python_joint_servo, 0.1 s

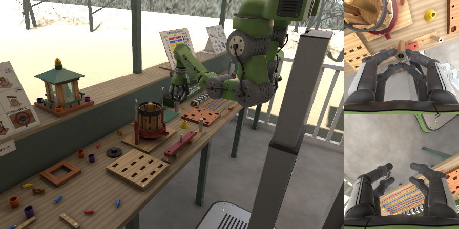R joints 85 -24 73 60 126 140 -14, 112 -579 209, 0 0 -100, 57 82 0, 36, tips 19 -26 146, 18 26 146, -18 25 146, -18 -25 146. L joints -24 -23 89 46 122 146 -146, 446 31 271, 0 -1 -100, -37 -93 1, 16, tips 18 14 146, 18 -17 146, -18 -5 145, -18 6 145. Torso joints 807. Base. Camera -174 1090 785, 47 -76 -44, -84 -55 5
right.servo_j([1.490, -0.420, 1.276, 1.042, 2.202, 2.442, -0.251])
right.gripper.move(0.036)
right.move_thumb(0.019, -0.026, 0.146)
right.move_index(0.018, 0.026, 0.146)
right.move_middle(-0.018, 0.025, 0.146)
right.move_ring(-0.018, -0.025, 0.146)
left.servo_j([-0.423, -0.396, 1.548, 0.800, 2.132, 2.541, -2.545])
left.gripper.move(0.016)
left.move_thumb(0.018, 0.014, 0.146)
left.move_index(0.018, -0.017, 0.146)
left.move_middle(-0.018, -0.005, 0.145)
left.move_ring(-0.018, 0.006, 0.145)
torso.move(0.807)
base.move(0.000, 0.000, 0.000)

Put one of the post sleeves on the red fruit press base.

right.servo_j([1.489, -0.415, 1.260, 1.051, 2.204, 2.439, -0.249])
right.gripper.move(0.037)
right.move_index(0.018, 0.026, 0.147)
right.move_middle(-0.018, 0.026, 0.146)
right.move_ring(-0.018, -0.026, 0.146)
left.servo_j([-0.307, -0.306, 1.560, 0.751, 2.026, 2.666, -2.607])
left.gripper.move(0.001)
left.move_thumb(0.018, -0.002, 0.138)
left.move_index(0.018, 0.006, 0.135)
left.move_middle(-0.018, 0.016, 0.133)
left.move_ring(-0.018, -0.015, 0.133)
torso.move(0.810)
